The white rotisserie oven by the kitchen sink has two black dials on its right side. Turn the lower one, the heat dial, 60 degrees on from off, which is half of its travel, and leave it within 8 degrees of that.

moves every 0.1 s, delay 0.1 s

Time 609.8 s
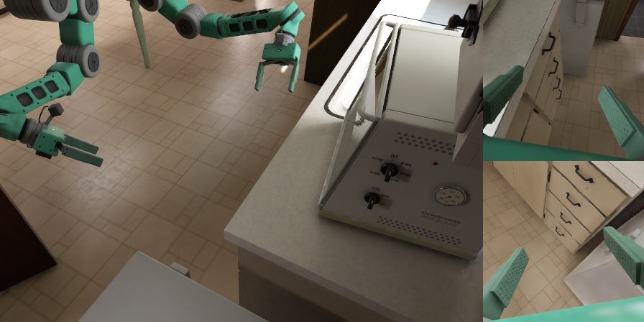C546 R404672417578562511544459420104e372651502 L522671489478558421412524542104e452655576

hold
B500498502
B499493506
B498485511
B498477517
B497469524
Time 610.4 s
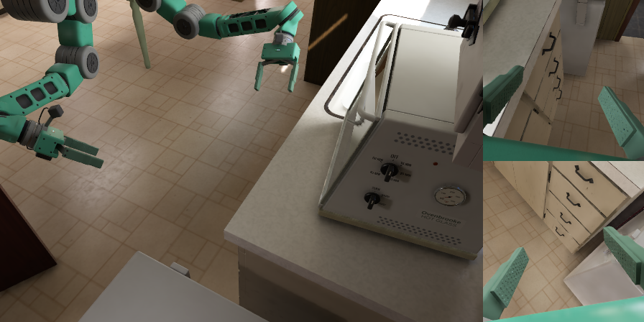C546 R404672414578562512545459421104e369651497 L521671489480558421411524540104e447655573

B497462530
B496455535
B496450539
B496444544
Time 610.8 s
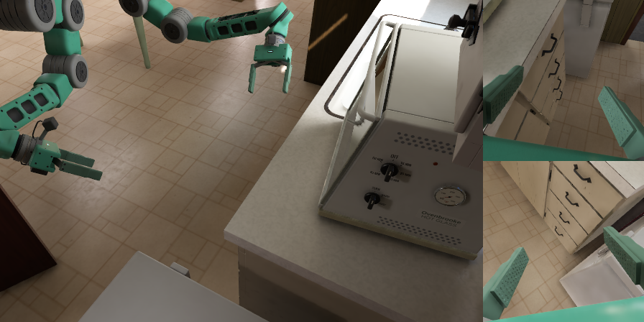C546 R406672404577562518551459424104e365651485 L517672487486558419409524533104e438655566

B496440548
B495434551
B495431554
B495428556
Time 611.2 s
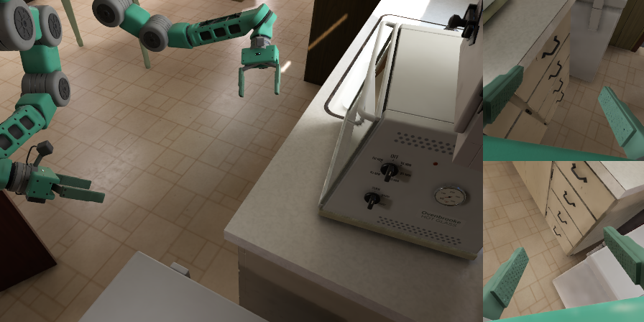C546 R410672385573562528561459432104e360651460 L509671483497558418405524520104e421655551

B496425559
B496424560
B496423560
B495423560
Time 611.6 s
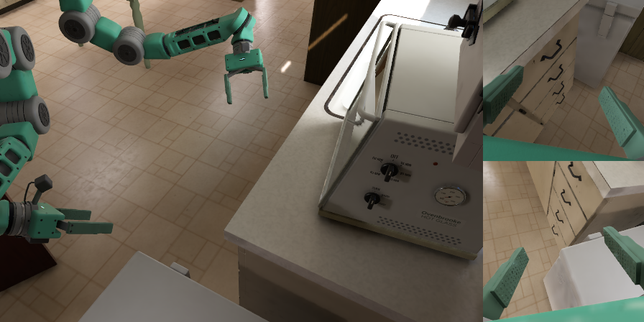C546 R419672363568562540571459443104e357651429 L501672476510557419403524505104e402655529

B495425559
B495427557
B496430555
B496433553
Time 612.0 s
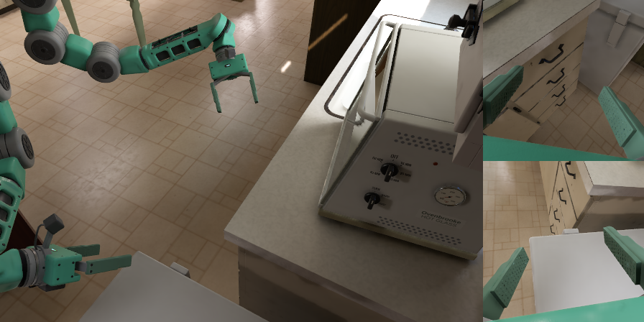C546 R432672343560562551580459456104e360651397 L494672468524557422404524488104e388655503

B496437549
B495443545
B496447541
B496454536
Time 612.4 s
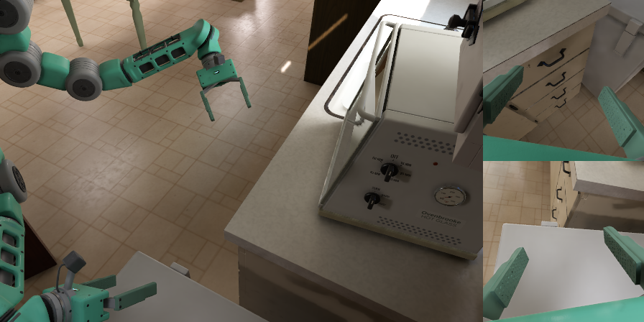C546 R446672328552562559585459467104e366651371 L489672459535557426406524475104e379655480

B497460531
B497468526
B497475520
B498482514
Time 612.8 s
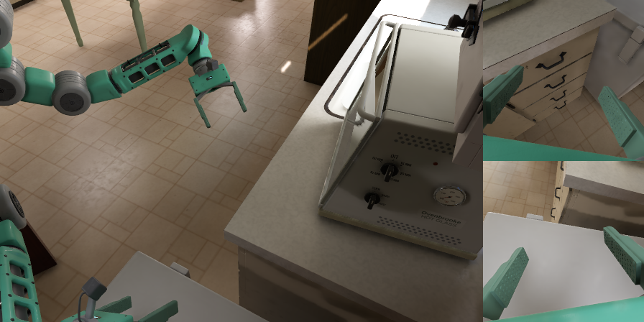C546 R456672319547562563588459476104e373651354 L487672454541557429409524466104e375655464

B499490508
hold
hold
hold
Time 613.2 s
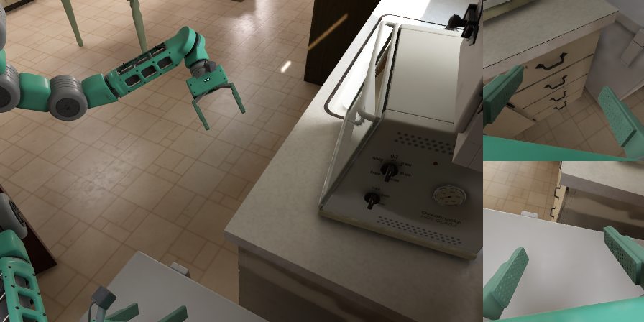C546 R459672316545562565588459478104e375651350 L486672453543557431410524463104e374655459

hold
R516497506503501500500e503510492 Le500499500
R533495513507503501460
R550492520510504502460
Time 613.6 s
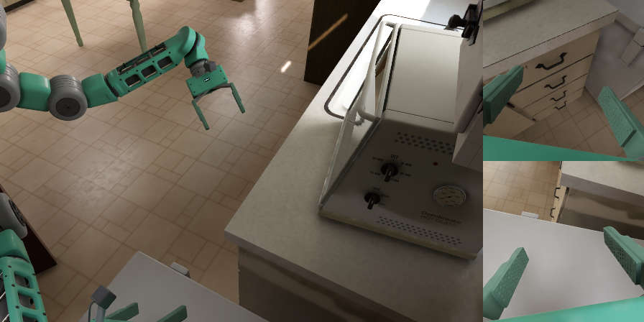C546 R460672317545561565588459477104e375652349 L486672453543558431410524464104e374655459

R556490522512505502460
R561489524513506502500
R562489524513506501500
R562489524513506501460
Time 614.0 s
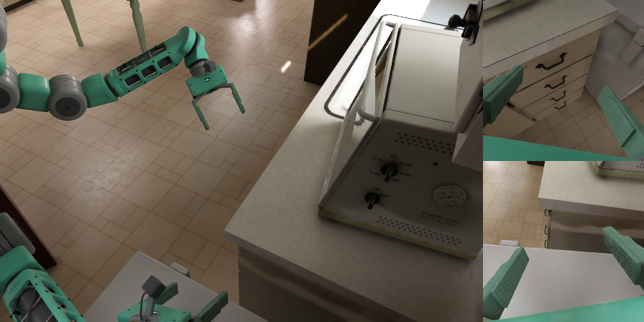C546 R480669325547552571588466467101e380657340 L486672453543558431410524464104e374655459

R562489524513506501460
R562489524513507501460
R563489524513507502460
R563489523513506502460
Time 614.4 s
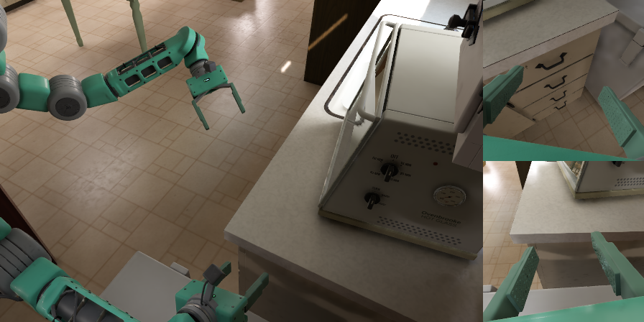C546 R504664334551541575586474456067e391658332 L486672453543558431410524463104e374655459

R563488523513506502500
R563489523513506501500
R562489523513507501500
R562490522513507501500
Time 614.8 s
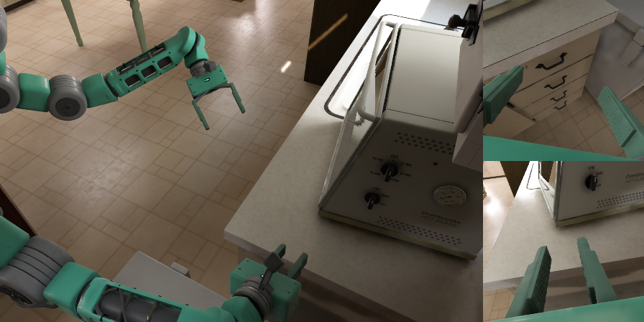C546 R527660342556529578583485446031e405657328 L486672453543558431410524463104e374655459

R561489522513507502500
R556490520512506502500
R547491516510505501500
R529495510
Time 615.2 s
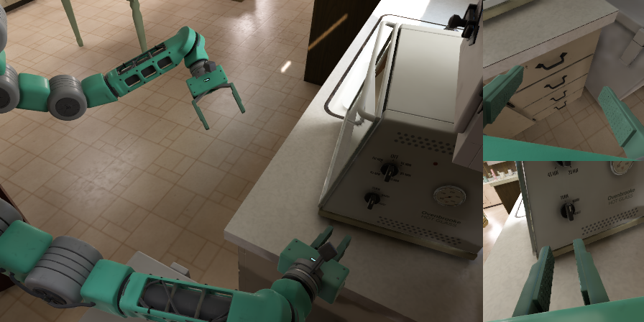C546 R552656351562517577578497438027e423652326 L486672453543558431410524463104e374655459

R513499504
hold
hold
hold
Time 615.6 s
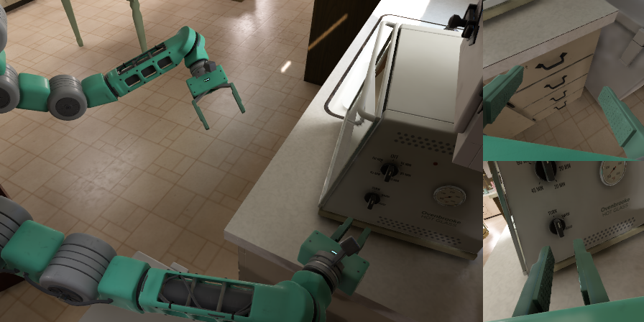C546 R557655353563514576577499437027e426651326 L486672453543558431410524464104e374655459

R509504513504495498500
R519507527507489496500
R525507537509485495500
R523502536509485495500
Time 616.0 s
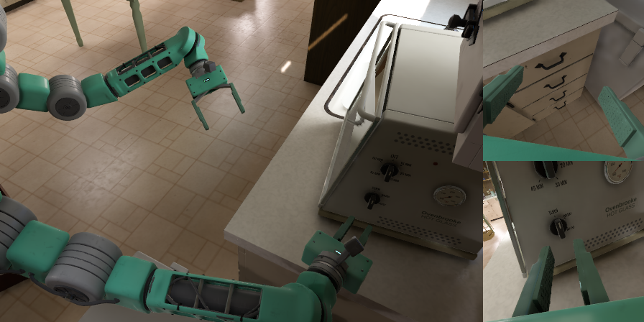C546 R560657357558509581581501441027e431649326 L486672453543558431410524463104e374655459

R516502529506490497500
R511501522
R507499514
R505500509
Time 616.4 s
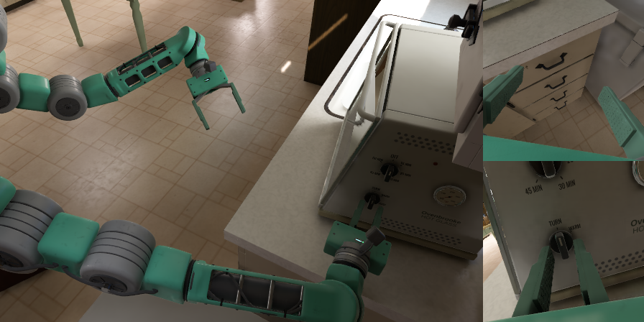C546 R568657369547500588588501453027e446641327 L486671453543558431410524463104e374655459

R503500505
hold
R500500500
R500500499500500500473
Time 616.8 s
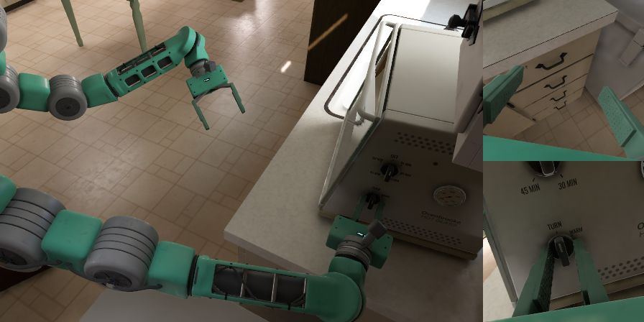C546 R569658371547500588588501453027e447640328 L486672453543558431410524464104e374655459

hold
R500500500
hold
hold
hold
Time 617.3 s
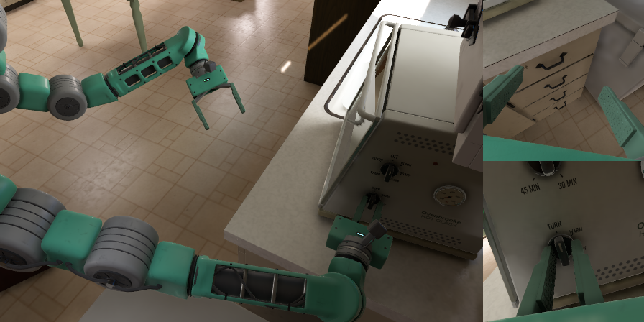C546 R569658371547500588588501453018e447640327 L486672453543558431410524464104e374655459

hold
hold
hold
hold
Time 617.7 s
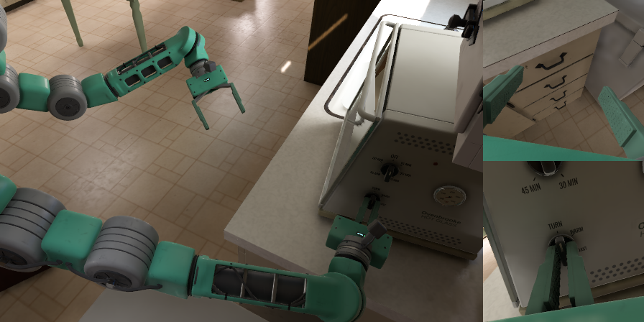C546 R569658371546500589589501454011e447640327 L486672453543558431410524464104e374655459

hold
hold
hold
hold
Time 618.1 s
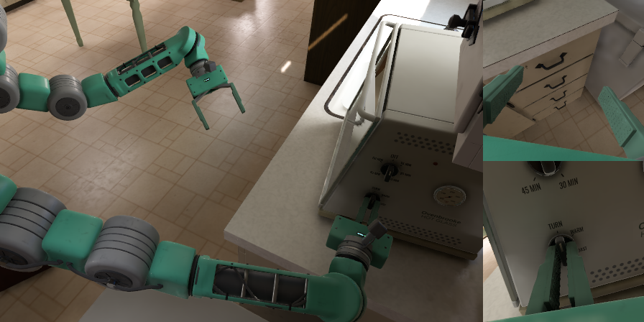C546 R569658371546500589589501454010e448640327 L486672453543558431410524464104e374655459

R501500499505502509500
R501500499510502520500
R501500499517502532500
R501499499522502540500
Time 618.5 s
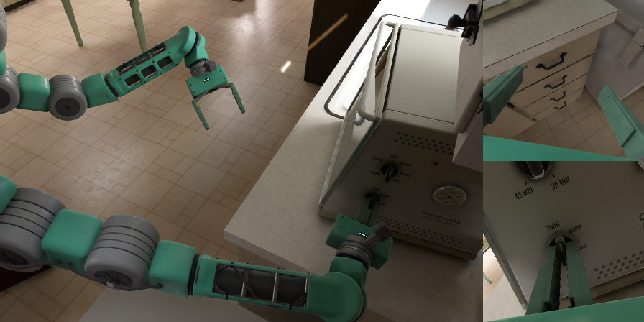C546 R569658371546501589587518455010e448639327 L486672453543558431410524464104e374655459

R501499499525502544500
R501499499524503545500
R502500499520503539500e496500501 Le500499500
R502500499516503530500
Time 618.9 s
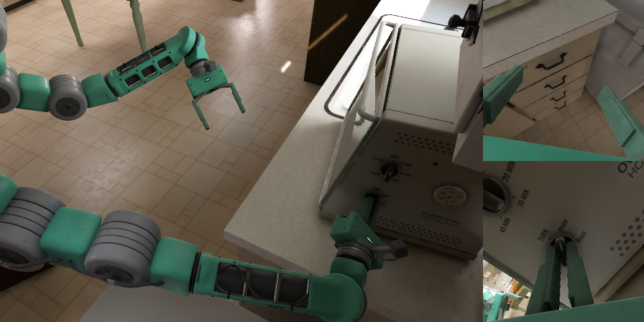C546 R568658371545500589561573469010e449635327 L486672453543558431410524464104e374655459

R502500499509503517500
R502500499504503508500
hold
hold
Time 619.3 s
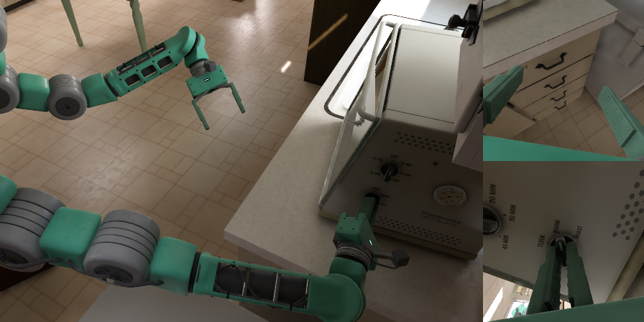C546 R568657371545499589544587478010e449635327 L486672453543558431410524464104e374655459

hold
hold
hold
R503500498
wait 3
R503500499499502500516
hold
hold
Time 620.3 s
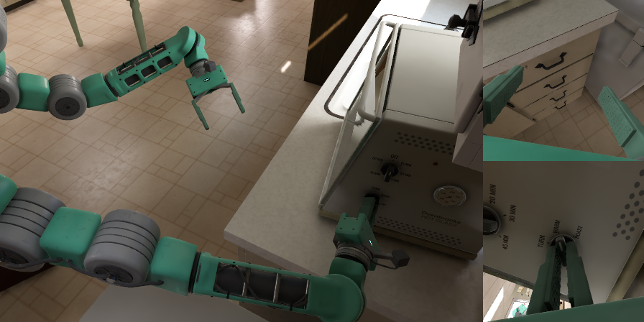C546 R568657371545499589544587479010e449635327 L486672453543558431410524464104e374655459

hold
hold
hold
hold
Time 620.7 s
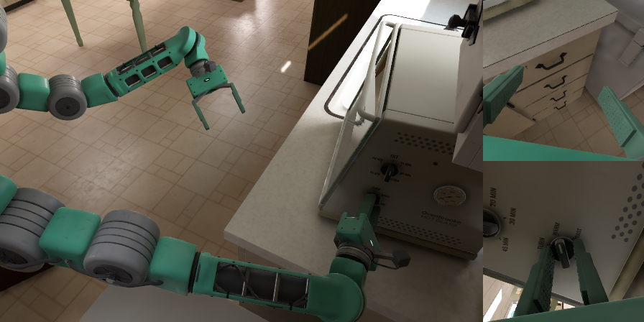C546 R569657371547500588544587477026e448635327 L486672453543558431410524464104e374655459

hold
R498500495500501500540
R494500488500501500540
R489501477499502499540
R484501468498503496540
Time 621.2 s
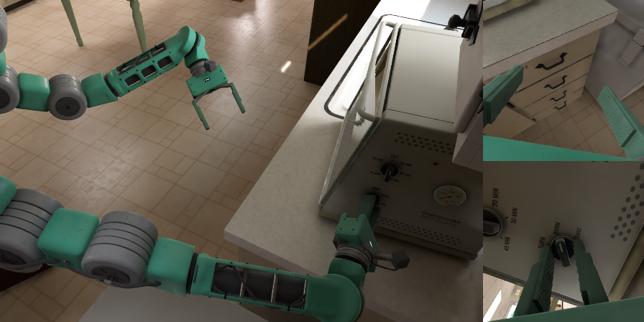C546 R568657369548500588543587477027e447636327 L486672453543558431410524464104e374655459

R481500462497504493540
R479500460496505492540
R481500463496505492540
R484500470496504493540
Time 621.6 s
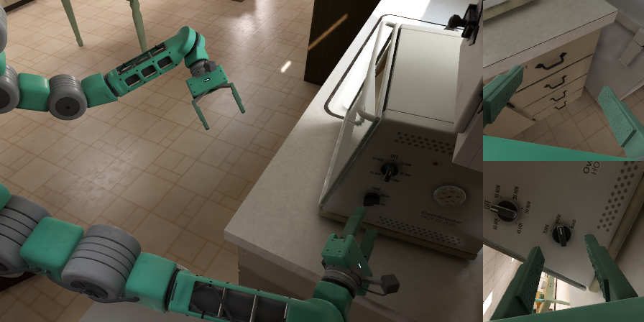C546 R562657356552500585548583471059e438642323 L486672453543558430410524464104e374655459

R489500481497503495536
R495499490
hold
hold
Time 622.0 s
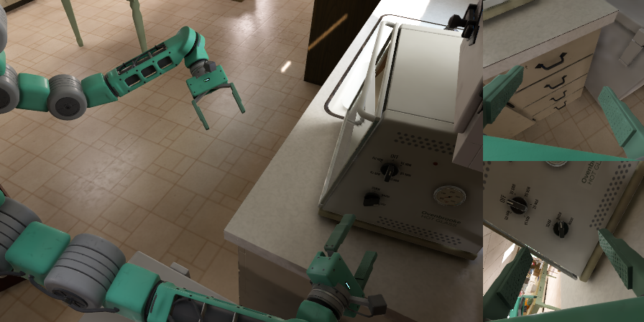C546 R557657348556500583552578465095e431645322 L486672453543558431410524464104e374655459

hold
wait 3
R499500501
hold
hold
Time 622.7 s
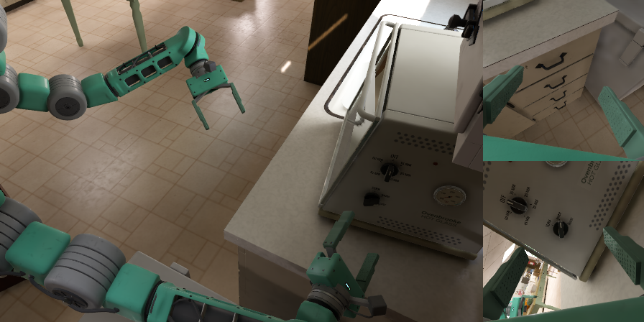C546 R557657348556499583552578465104e432645322 L486672453543558431410524464104e374655459

hold
hold
hold
hold
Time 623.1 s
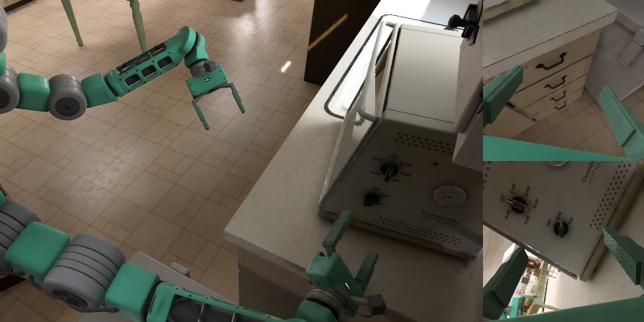C546 R557657348556499583552578465104e431645322 L486672453543558431410524464104e374655459

hold
hold
hold
hold
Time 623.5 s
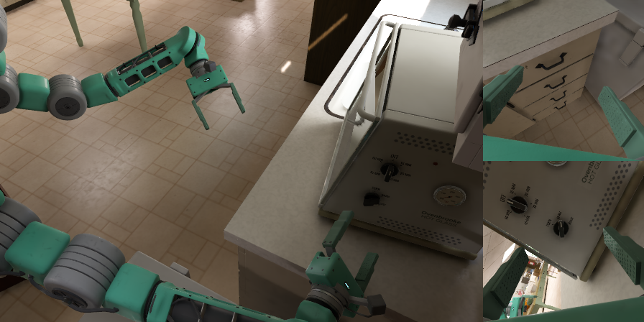C546 R557657348556499583552578465104e431645322 L486672453543558431410524464104e374655459

done
